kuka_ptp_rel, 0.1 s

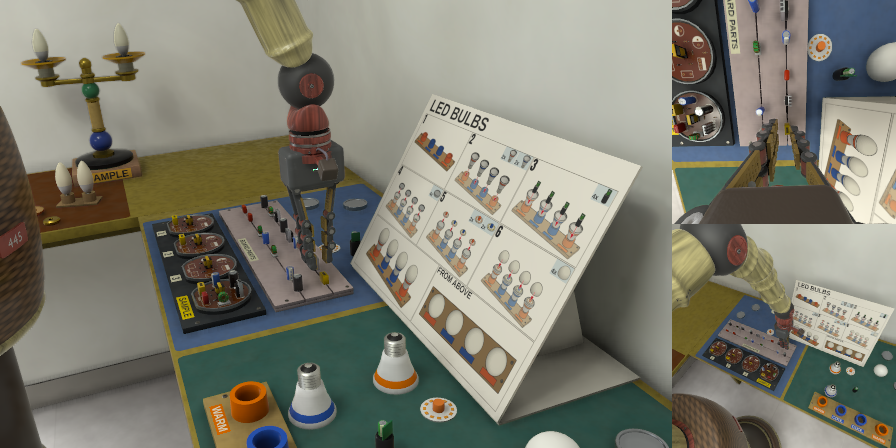R joints -21 45 36 77 1 22 -98, 575 216 846, -1 0 -100, 88 48 0, 18. Torso joints 412. Base. Camera 735 -705 1286, -13 91 -39, 99 11 -6

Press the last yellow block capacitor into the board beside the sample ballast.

PTP_REL {A1 0.08, A2 0.56, A3 -0.06, A4 -0.47, A5 -0.17, A6 0.02, A7 -0.17}
